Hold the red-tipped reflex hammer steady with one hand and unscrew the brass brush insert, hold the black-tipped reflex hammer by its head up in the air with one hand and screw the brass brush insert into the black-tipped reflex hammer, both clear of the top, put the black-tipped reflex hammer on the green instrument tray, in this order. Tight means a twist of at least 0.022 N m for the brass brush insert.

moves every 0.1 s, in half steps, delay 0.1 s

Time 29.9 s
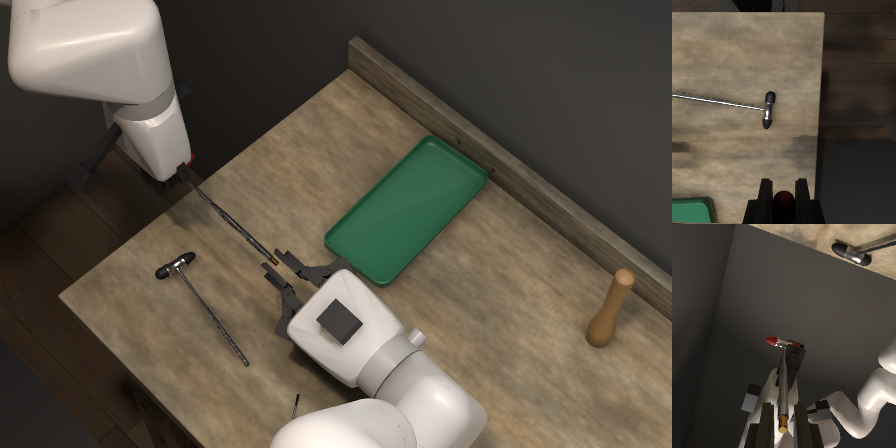C559 R479781406430498572430522432013e475709302 L443779436500600500430500571015e337710422

R502500501415498588500
R500500500415498588500
R500500500415496588500
R499500502415496588500
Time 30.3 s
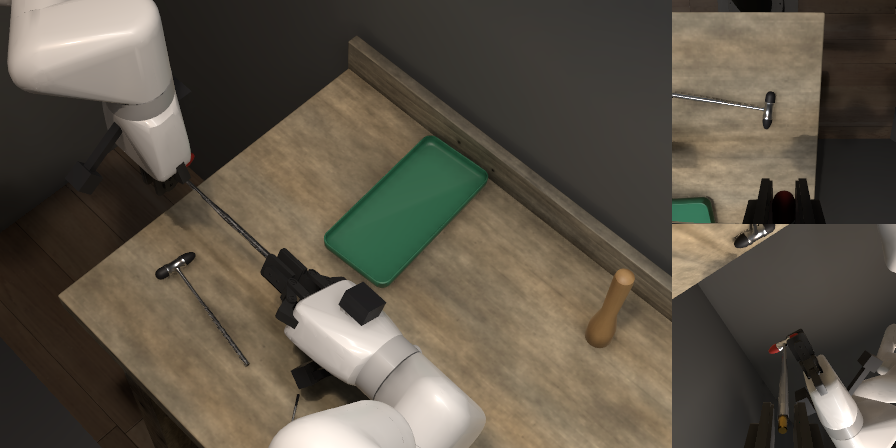C559 R479781406431498572447434447013e475709302 L443779436500600500430500571015e337710422

R500500500415498588500
R498500499415498588500
R498500499415498588500
R499500502415496588500
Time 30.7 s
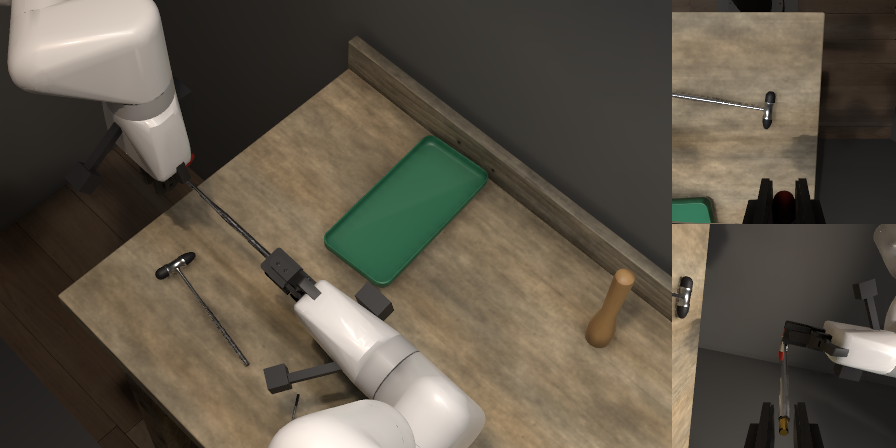C559 R479781406430498572493401490013e474708302 L443778436500600500430500571015e337710422

R499500502415496588500
R502500501433498570500
R500500500464500538500
R500500500488500512500
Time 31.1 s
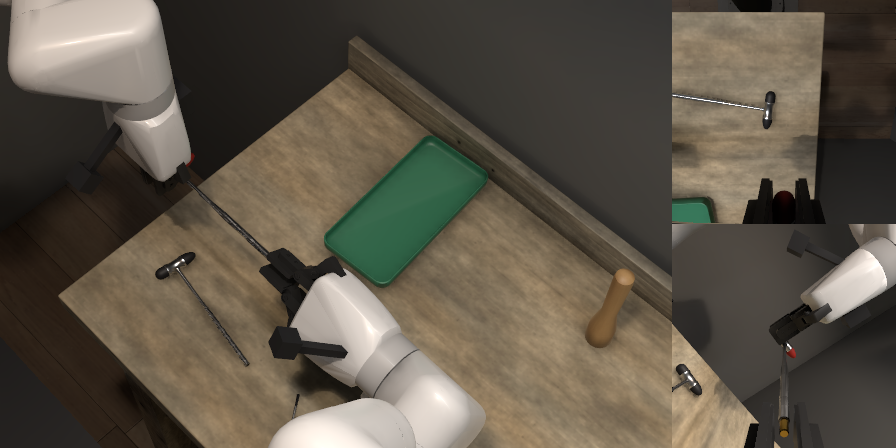C559 R479781406430498571546422542013e475709302 L443778436500600500430500571015e337710422

hold
R500500500500500500487
hold
hold
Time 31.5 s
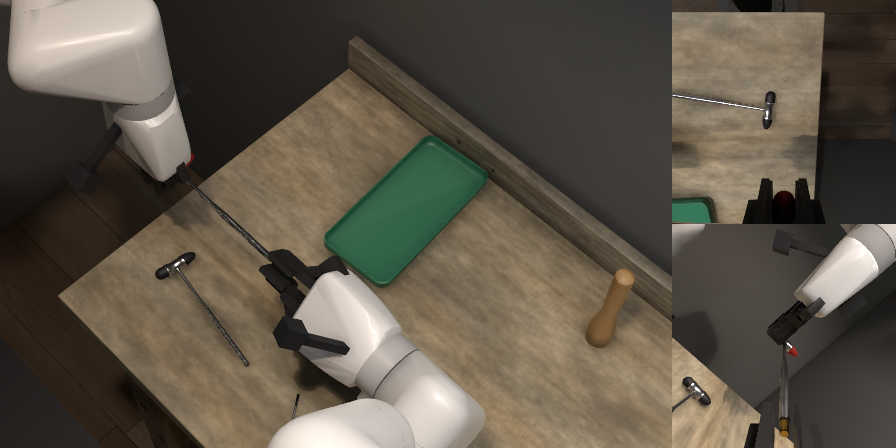C559 R479781406430498572550427546013e474708302 L443779436500600500430500571015e337710422

hold
hold
hold
R500500500518500482500
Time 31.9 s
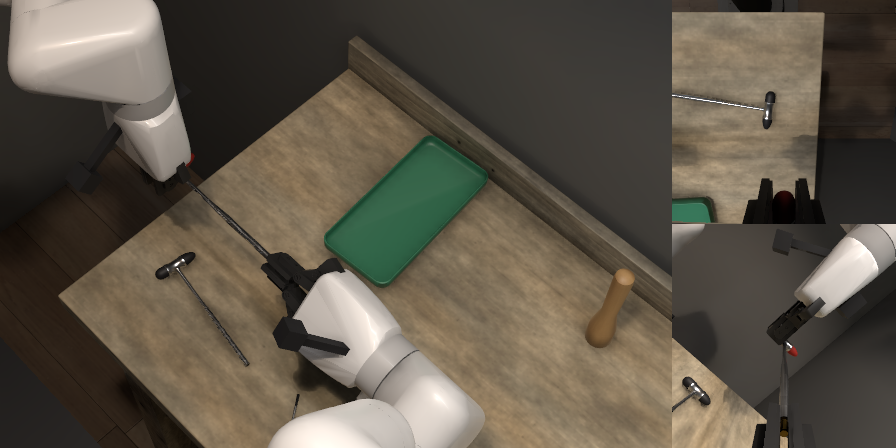C559 R479781406430498572550427546005e475709302 L443779436500600500430500571015e338710422

R500500500549502450500
R501498498574502425500
R501498498584502414500
R500500500586502411500
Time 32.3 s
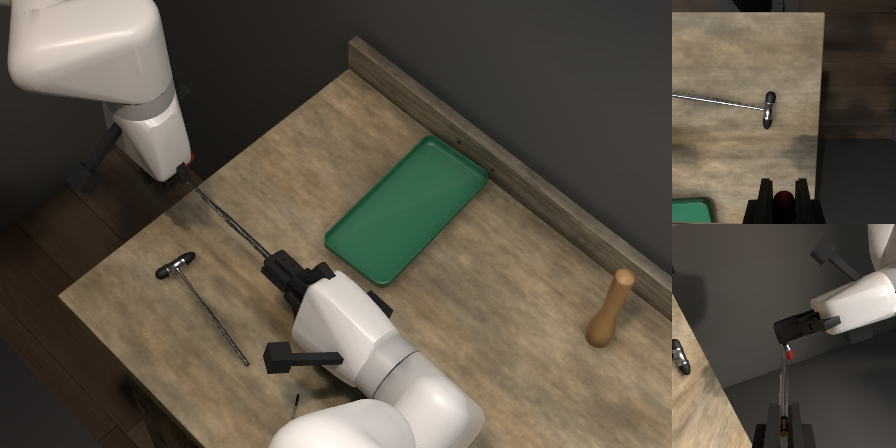C559 R479781406430497572512401508005e475709302 L443778436500600500430500571015e337710422

R500500500585502412500
R500500500585502412500
R501500498585502412500
R501500498586504411500
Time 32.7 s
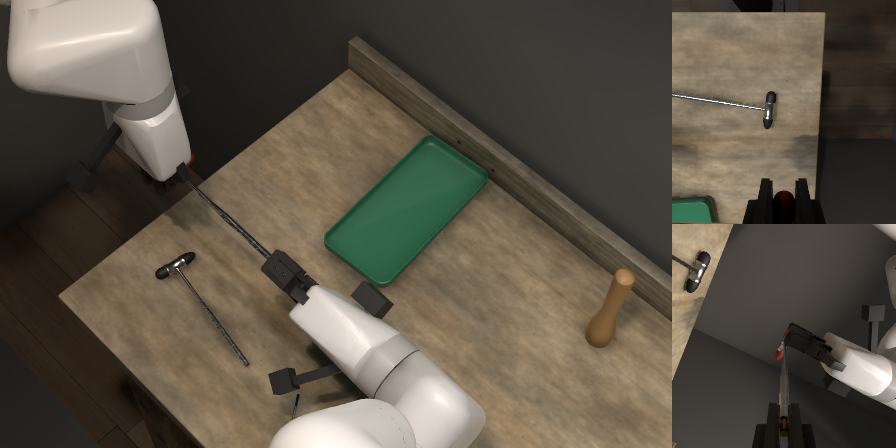C559 R479781406430498571455423454005e475709302 L443778436500600500430500571015e337710422

R501500498585504412500 L500500500
R501500498585502412500
R502500501585502412500
R502500501585502412500
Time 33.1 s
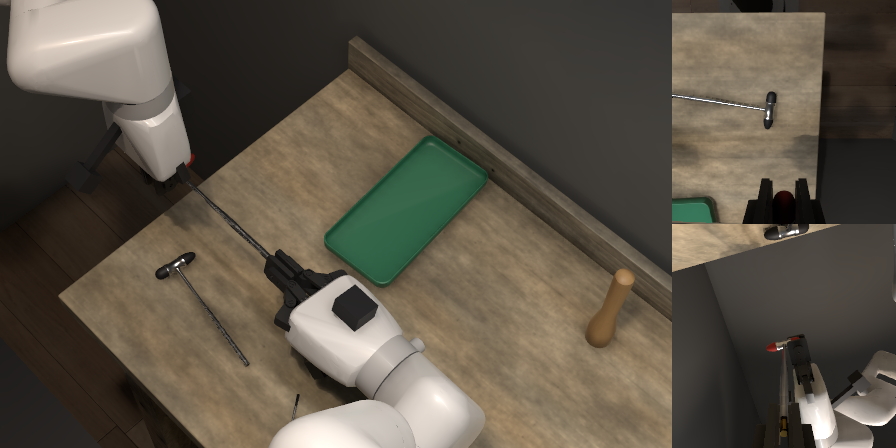C559 R479781406430498572429496430005e475709302 L443778435500600500430500571015e337710422

R501500498585502412500
R501500498585504412500
R501500498585504412500
R501500498586502411500
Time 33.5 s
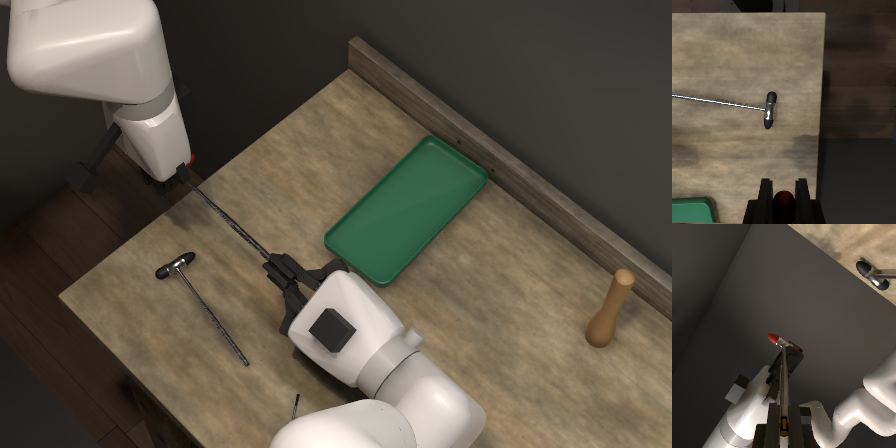C559 R479781406430497572444564447005e475709302 L443778435500600500430500572015e337710422

R501500498585502412500
R501500498585502412500
R501500498585504412500
R503500499585504412500
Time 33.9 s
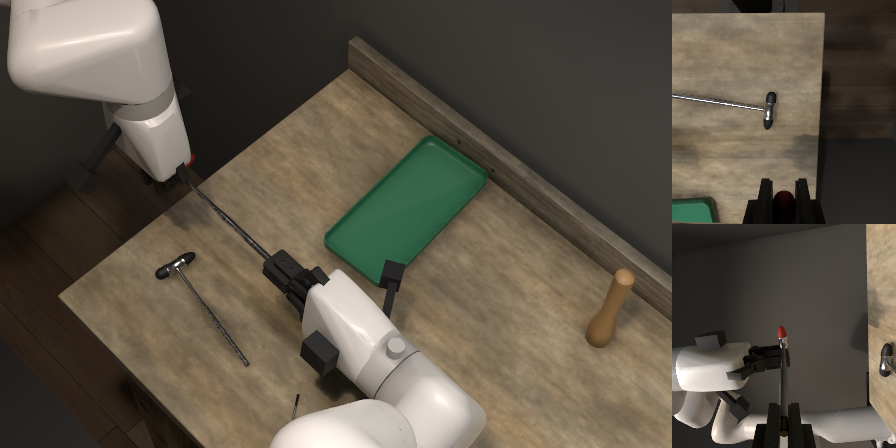C559 R479781406430498572503600506005e475709302 L443779435500600500430500572015e337710422

R503500499585502412500
R503500499585502412500
R501500498585502412500
R501500498585504412500
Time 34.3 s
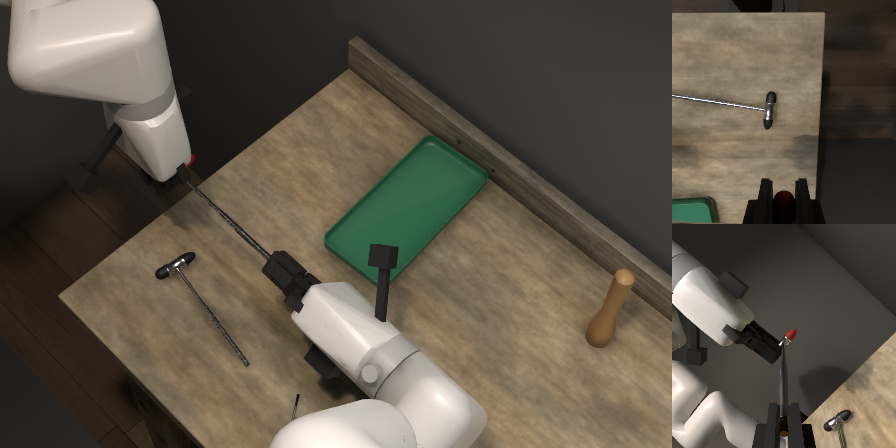C559 R479781406430498571555562556005e475709302 L443779435500600500430500572015e337710422

R503500499584504414500
R504500497585502412500
R503500499585502412500
R503500499567502430500
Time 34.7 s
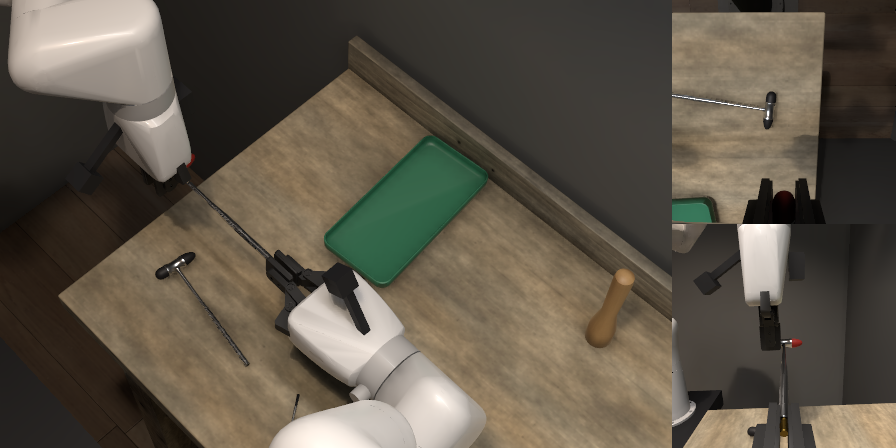C559 R479781406430498571571494570005e475709302 L443778435500600500430500571015e338710422

R501502498536502462500
hold
hold
R503500499
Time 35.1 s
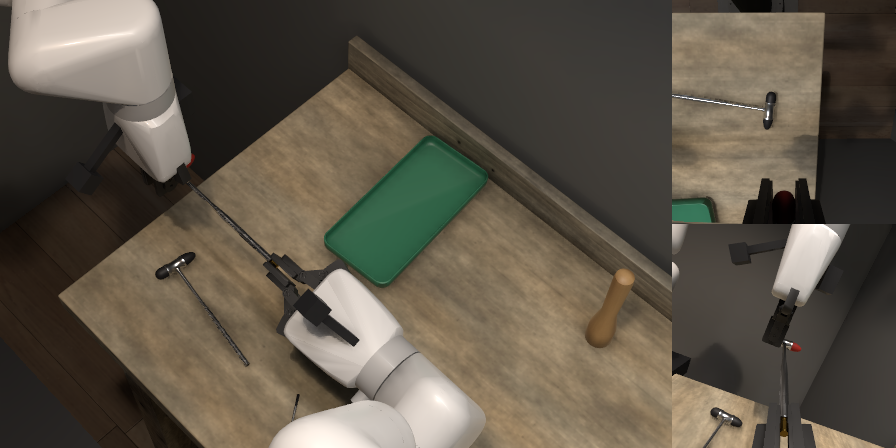C559 R479781406430498572567461564005e474708302 L443779435500600500430500571015e338710422

R503500499500500500510
R503500499500500500507
hold
hold
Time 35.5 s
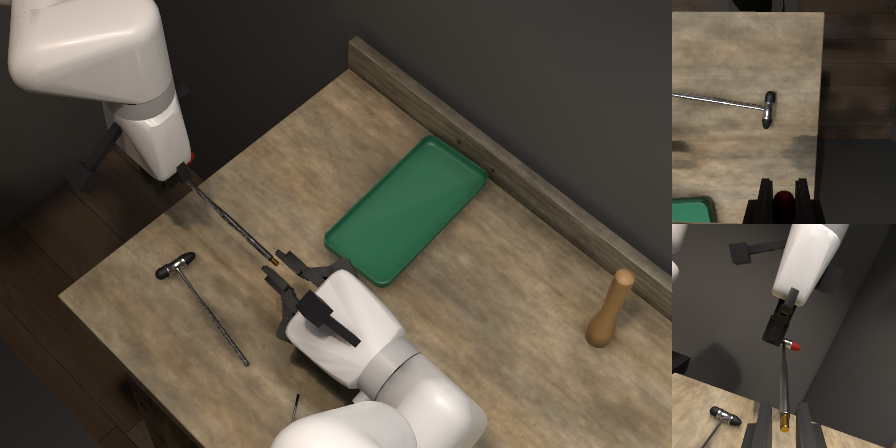C559 R480781406430498572567461563013e475709302 L443779436500600500430500571015e338710422

R500500500495500506500
R500500500467498535500
R500500500437498565500
R499500502418496582500
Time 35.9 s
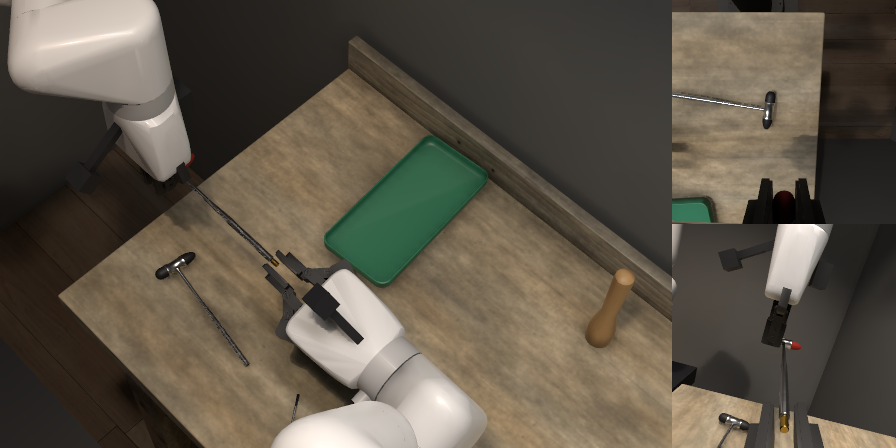C559 R480781406430497572571480568013e475709302 L443778436500600500430500571015e338710422

R497498501416498586500
R500500500415498588500
R499500497415498588500
R502500501415498588500
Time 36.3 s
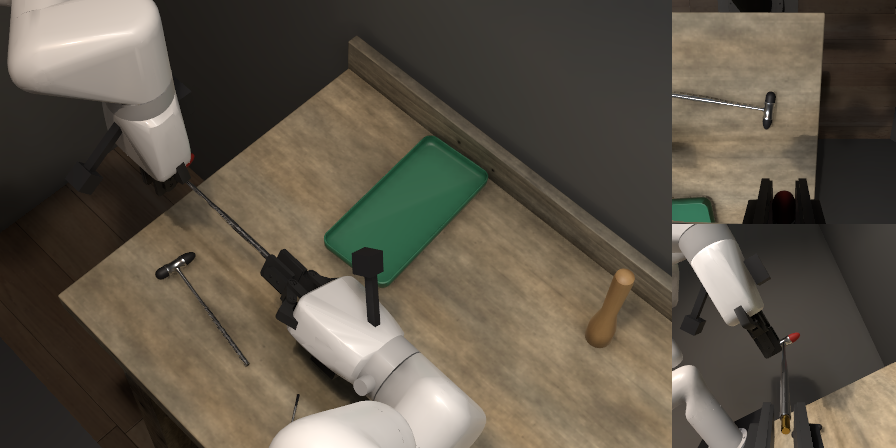C559 R480781406430498572553566553013e475708302 L443778436500600500430500571015e338710422

R499500502415498588500
R499500502415498588500
R500500500415496588500
R500500500415496588500
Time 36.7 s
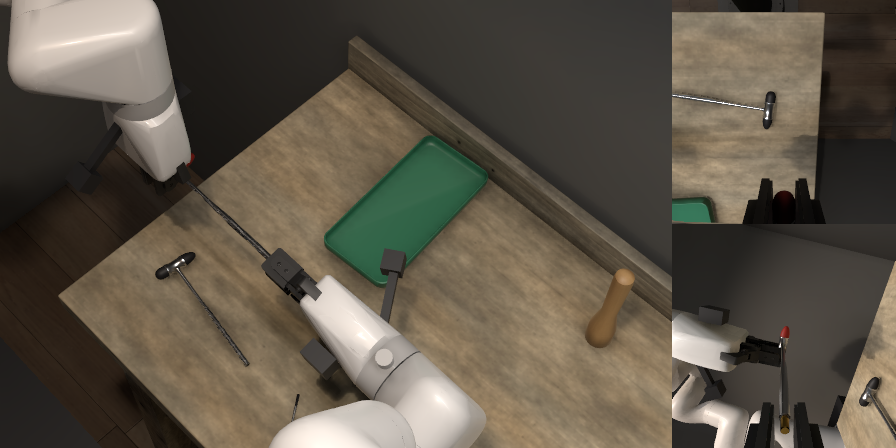C559 R479781406430498572507599510013e474708302 L443778436500600500430500571015e338710422

R500500500414498589500
R498500499415498588500
R498500499414498589500
R500498500415498588500
